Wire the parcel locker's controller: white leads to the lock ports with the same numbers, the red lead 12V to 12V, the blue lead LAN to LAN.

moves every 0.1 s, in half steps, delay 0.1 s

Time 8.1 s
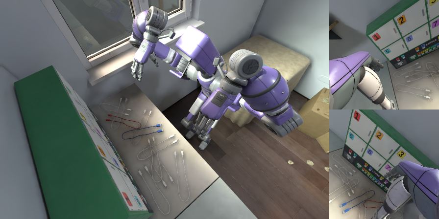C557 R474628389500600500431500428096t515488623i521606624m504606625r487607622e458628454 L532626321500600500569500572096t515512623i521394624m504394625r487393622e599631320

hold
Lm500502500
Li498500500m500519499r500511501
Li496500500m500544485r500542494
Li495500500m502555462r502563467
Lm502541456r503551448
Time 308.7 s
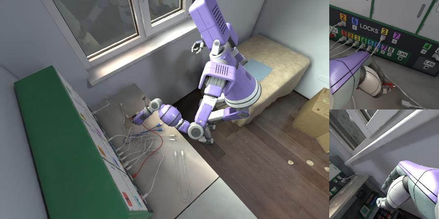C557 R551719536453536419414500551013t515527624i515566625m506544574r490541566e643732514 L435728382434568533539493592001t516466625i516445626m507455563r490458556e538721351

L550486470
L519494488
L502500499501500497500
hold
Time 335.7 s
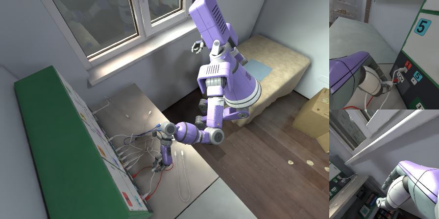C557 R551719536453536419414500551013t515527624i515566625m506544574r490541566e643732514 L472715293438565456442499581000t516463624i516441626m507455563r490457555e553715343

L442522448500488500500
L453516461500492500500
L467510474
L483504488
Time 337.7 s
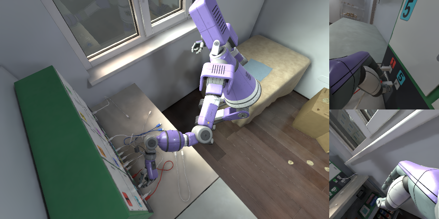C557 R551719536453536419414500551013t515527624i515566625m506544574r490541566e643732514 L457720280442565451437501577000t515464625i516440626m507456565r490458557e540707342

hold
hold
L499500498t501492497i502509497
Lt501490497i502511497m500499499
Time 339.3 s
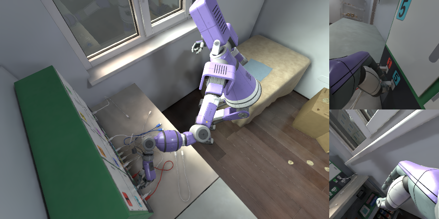C557 R551719536453536419414500551013t515527624i515566625m506544574r490541566e643732514 L455720279443565451436502577000t513461624i516441625m507455563r490457556e536705343

Lt507469485
hold
hold
hold
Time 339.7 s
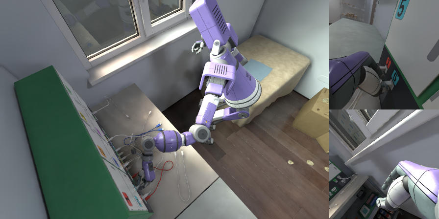C557 R551719536453536419414500551013t515527624i515566625m506544574r490541566e643732514 L454720279442565451436502577000t514461624i516441625m507455563r490457556e536705343

hold
L495502498t503484494i503517494e503494496
L499502498t499500500i500501500
L501502497t500501500i500499500
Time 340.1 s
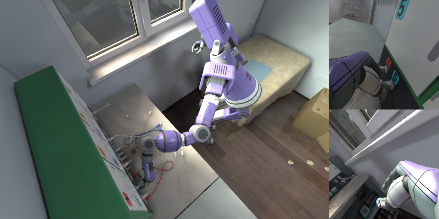C557 R551719536453536419414500551013t515527624i515566625m506544574r490541566e643732514 L454720279442565451436502577000t514462624i516440626m507455563r490457556e536705342

L499502498t500501500i500499500
Lt501501499i500499499
Lt500502500i499498500
Lt501509500i499493500m500502503r500501504
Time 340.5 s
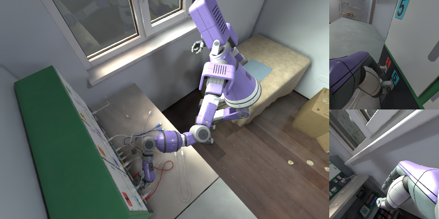C557 R551719536453536419414500551013t515527624i515566625m506544574r490541566e643732514 L454720278442565451437501577003t514464624i516438625m507455563r490457556e537705342

Li499494500m500502505r500501505
Lt501506500i500498500m499501508r500501505
Lr500501505
L501498502m500500504r500501505
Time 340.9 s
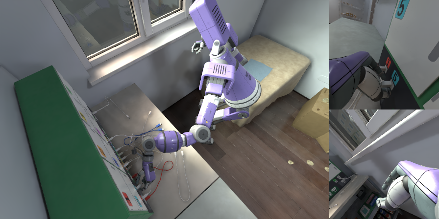C557 R551719536453536419414500551013t515527624i515566625m506544574r490541566e643732514 L454720278442565451437501577012t514472624i515433626m506457570r490458561e537705342

L508492507500502500500m500500502r500501504
L515484512500506500500m500500502
L522480518499514503500m500500502
L529478521497522504500m500499502r500500501
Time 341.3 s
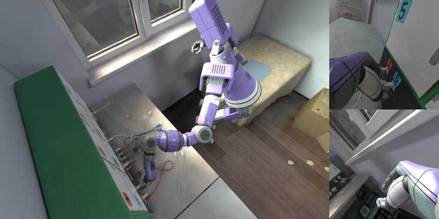C557 R551719536453536419414500551013t515527624i515566625m506544574r490541566e643732514 L456718280440565453439501579012t515472624i515434626m506457573r490460565e539706341

L534480523497530504500
L534482523496536506500
L532486524497538508500
L532490524497538508500e571530511
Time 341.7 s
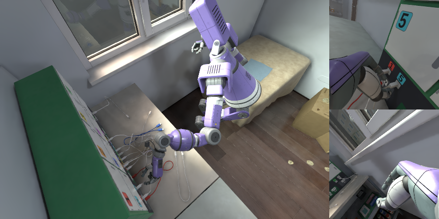C557 R551719536453536419414500551013t515527624i515566625m506544574r490541566e643732514 L464713287427561469462501593012t515472624i515434626m506456574r490460566e556715342

L531492525499538507500
L530494523499538507500
L529498521499538507500
L531500522500538509500
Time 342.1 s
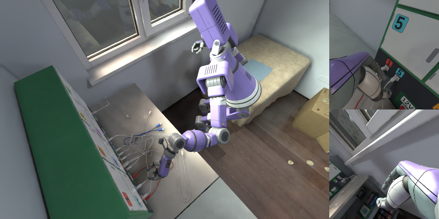C557 R551719536453536419414500551013t515527624i515566625m506544574r490541566e643732514 L469712292419557488486501599012t515472624i515434626m506456574r490460566e567719344

L532502524500538509500
L535506525502538508500
L541514528501538506500e573490510
L548520529503538505500
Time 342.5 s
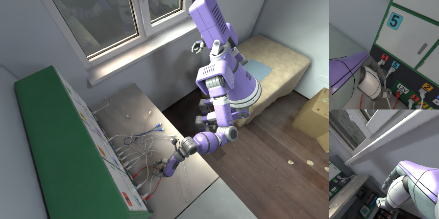C557 R551719536453536419414500551013t515527624i515566625m506544574r490541566e643732514 L477713299416552514517501599012t515472624i515434626m506456574r490460566e584720348

L546522524501538502500
L537522519501538497500
L531522516500540496500
L526520511497540495500
